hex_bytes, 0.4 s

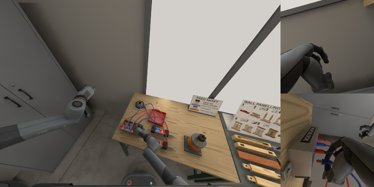R -20 770 372, -7 39 92, -95 -31 6, 2, tips 15 31 108, 25 55 110, 6 45 63, -14 43 56. L -380 453 466, -69 39 61, -59 19 -78, 14, tips 18 -25 108, 26 -68 109, 6 -44 75, -13 -40 67. Base. Camera 853, 0 71 70, 100 0 0

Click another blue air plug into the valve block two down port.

8137BE80F800800800FFF800800800800800800800800800800800800800800800800800800D9F800800800800800800800800800800800800800800800
